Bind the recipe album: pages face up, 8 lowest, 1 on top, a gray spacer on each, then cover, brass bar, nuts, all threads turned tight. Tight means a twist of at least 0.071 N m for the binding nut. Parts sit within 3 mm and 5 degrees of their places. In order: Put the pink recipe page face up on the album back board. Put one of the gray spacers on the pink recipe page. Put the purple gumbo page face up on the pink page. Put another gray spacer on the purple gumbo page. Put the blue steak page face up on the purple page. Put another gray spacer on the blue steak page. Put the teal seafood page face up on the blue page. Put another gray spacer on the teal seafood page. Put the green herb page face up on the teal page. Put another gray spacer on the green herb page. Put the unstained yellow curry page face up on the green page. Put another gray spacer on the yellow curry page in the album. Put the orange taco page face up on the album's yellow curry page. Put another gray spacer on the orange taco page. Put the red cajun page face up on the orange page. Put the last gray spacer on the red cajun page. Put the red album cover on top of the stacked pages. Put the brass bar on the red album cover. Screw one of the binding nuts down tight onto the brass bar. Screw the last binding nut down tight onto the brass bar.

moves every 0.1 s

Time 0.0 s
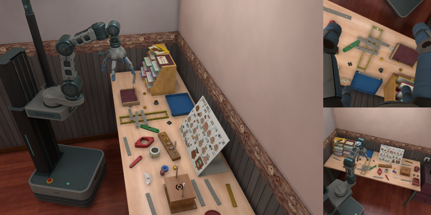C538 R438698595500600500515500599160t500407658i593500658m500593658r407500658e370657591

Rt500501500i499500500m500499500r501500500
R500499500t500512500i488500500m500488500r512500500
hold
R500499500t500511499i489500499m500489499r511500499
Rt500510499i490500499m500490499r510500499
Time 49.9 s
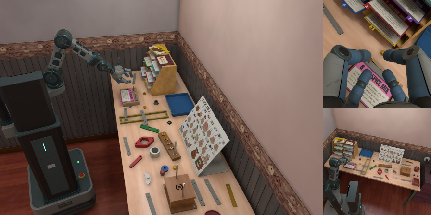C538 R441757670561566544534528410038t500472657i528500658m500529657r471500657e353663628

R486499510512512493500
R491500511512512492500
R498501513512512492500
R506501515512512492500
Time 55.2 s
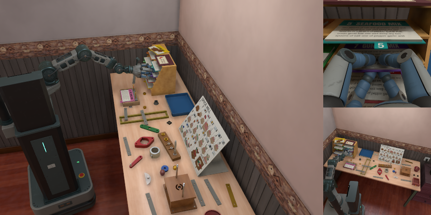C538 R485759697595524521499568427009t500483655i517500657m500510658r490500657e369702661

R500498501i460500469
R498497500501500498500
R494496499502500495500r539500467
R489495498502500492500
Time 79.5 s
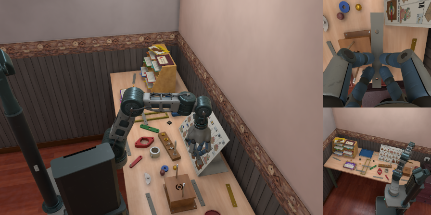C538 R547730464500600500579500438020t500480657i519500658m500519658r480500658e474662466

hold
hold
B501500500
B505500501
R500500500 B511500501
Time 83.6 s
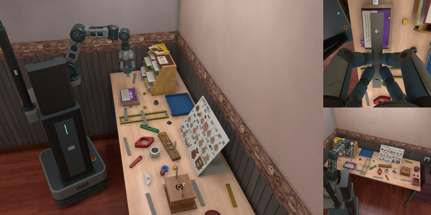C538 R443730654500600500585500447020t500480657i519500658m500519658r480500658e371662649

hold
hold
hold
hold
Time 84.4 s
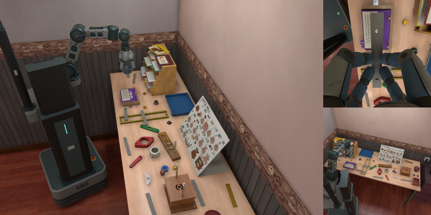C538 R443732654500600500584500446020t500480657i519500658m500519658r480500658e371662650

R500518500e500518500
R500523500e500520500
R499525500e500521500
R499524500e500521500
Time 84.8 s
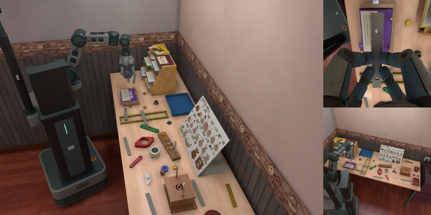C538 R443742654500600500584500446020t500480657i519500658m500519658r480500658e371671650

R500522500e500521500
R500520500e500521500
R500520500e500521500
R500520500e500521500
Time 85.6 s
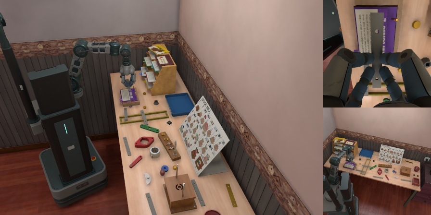C538 R443760654500600500584500446020t500480657i519500658m500519658r480500658e371688650

R499521500e500521500
R499519500e499521500
R500514500e500521500
R500507500e500513500
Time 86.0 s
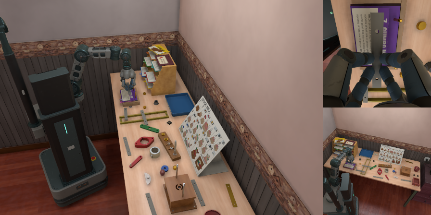C538 R443767654500600500584500446020t500480657i519500658m500519658r480500658e371697650

hold
R500500500
hold
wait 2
R498501504
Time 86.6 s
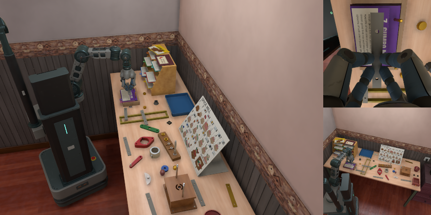C538 R443767654500600500584500446020t500480657i519500658m500519658r480500658e371698650

R497501508
R496501510
R496501510
R496501510
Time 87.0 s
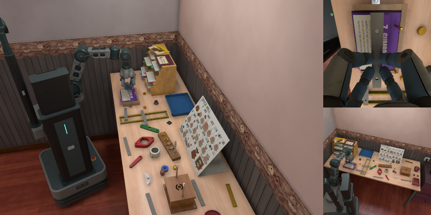C538 R442767658500600500584500446020t500480657i519500658m500519658r480500658e370698652

R496500509
R497500505
hold
R500500500
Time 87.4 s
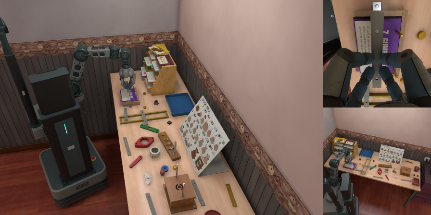C538 R441768660500600500584500446020t500480657i519500658m500519658r480500658e369698653

hold
hold
R504501500
R510501500500499500500
R517502501
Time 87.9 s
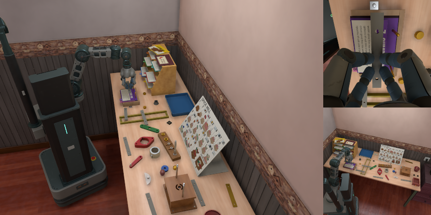C538 R444768660500600500585500447020t500480657i519500658m500519658r480500658e371699653

R521502501
R521503501
R518503501500499499500
R513504501
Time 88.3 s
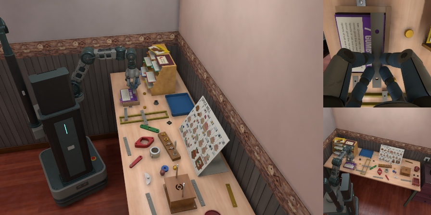C538 R452769661500600500585500448020t500480657i519500658m500519658r480500658e379703653

R507505500
R503506500
R500506500
R500505500
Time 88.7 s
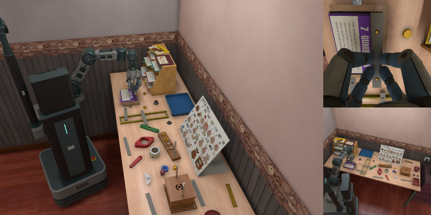C538 R453772661500600500585499448020t500480657i519500658m500519658r480500658e381704653

hold
R500501500
hold
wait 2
R500503500
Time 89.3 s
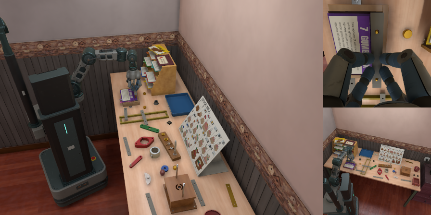C538 R453772661500600500585499448020t500480657i519500658m500519658r480500658e381704653

R500507500
R500512500
R499517500
R500524500
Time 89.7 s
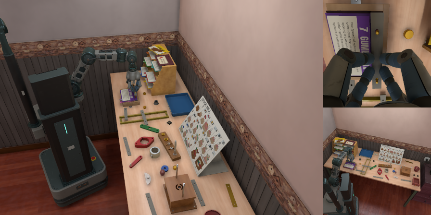C538 R453776661501600500585499448020t500480657i519500658m500519658r480500658e381704653

R500520500
R499512500
R500508501500500500500r523500486
R500504500t500510494i483500490m500483490r517500490
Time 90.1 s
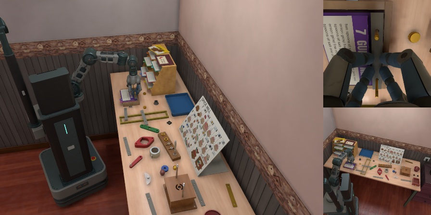C538 R453782661500600500585500448020t500480657i519500658m500519658r480500658e382705654

Rt500502498i495500496m500495496r505500496
Rt500496500i504500499m500504499r496500499
Rt500495501i505500500m500506500r495500500
Ri506500500m500506500r494500500
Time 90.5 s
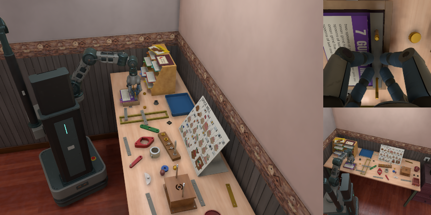C538 R453783661500600500585500448025t500477657i521500657m500521657r478500657e382705653

Rt500494501i508500501m500508501r493500501
R500495500i505500500m500505500
R500490500
R500485500
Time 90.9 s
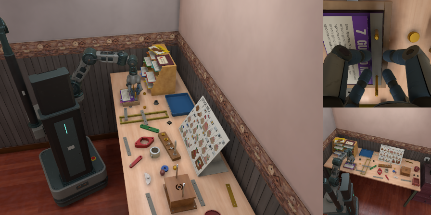C538 R453781661500600500585500448038t500472658i528500657m500528657r472500658e381705653

R500481500
R500476500
R500473500
R500475500
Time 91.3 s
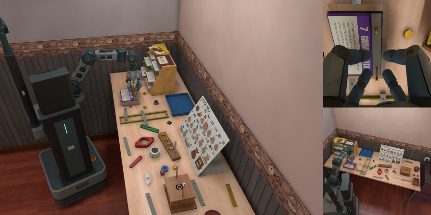C538 R453771661500600500585499448038t500471658i528500657m500529657r472500658e381704653

R500479500
R500484500
R500489500
R500495500
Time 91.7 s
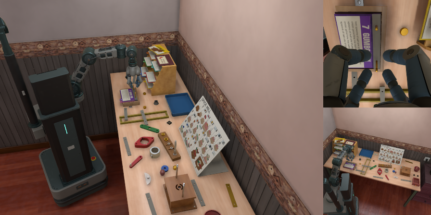C538 R453764661500600500585499448038t500471658i528500657m500529657r472500658e381704653

hold
hold
hold
R500500502500501500500
R500501508500502498500
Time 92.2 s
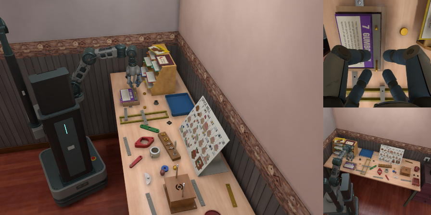C538 R453764661500600500585500447038t500471658i528500657m500529657r472500658e381704654

R501503515501505495500
R501504522501507493500
R501504529501510491500e483495521
R499504535502512489500e477495527
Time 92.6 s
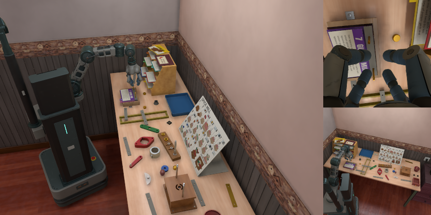C538 R454765670509600500579493439038t500471658i528500657m500529657r472500658e376703659

R496504540503513487500e470494529
R492503541504514486500e465493528
R488503542506515485500e460492528
R484501542507516485500e456492526
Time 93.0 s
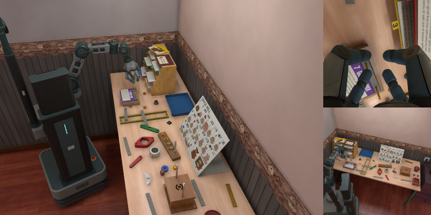C538 R452767687529596502562483424038t500471658i528500657m500529657r472500658e363700671

R480499540508515485500e454493523
R478498536509514485500e452494519
R475497531510513485500e452494515
R474496527511512487500e454494511
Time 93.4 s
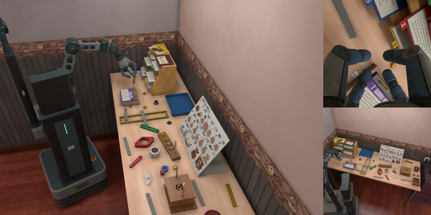C538 R444766703550587506540483410038t500471658i528500657m500529657r472500658e343697679

R474496522511510489500e458496508
R476496517509509490500
R479495513508507492500
R484496509506505494500
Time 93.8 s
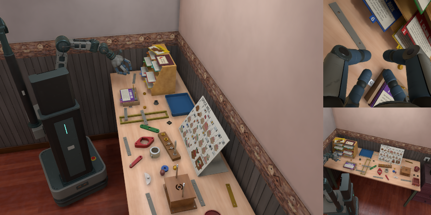C538 R434764711563577510526492404038t500471658i528500657m500529657r472500658e327695682

R490498505504503496500
R495499503502501498500
R499500501
hold
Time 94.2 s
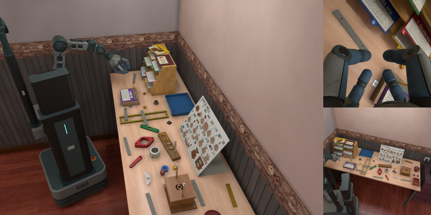C538 R432763713566574511523494403038t500471658i528500657m500529657r472500658e323695681

hold
hold
hold
B506500492
B518500476
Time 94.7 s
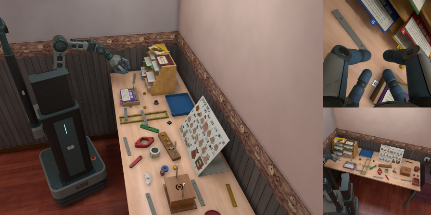C538 R432763712566574510521495402038t500471658i528500657m500529657r472500658e323695682

B530499457
R500500501 B540498444
R501500499 B545497437
B546497437
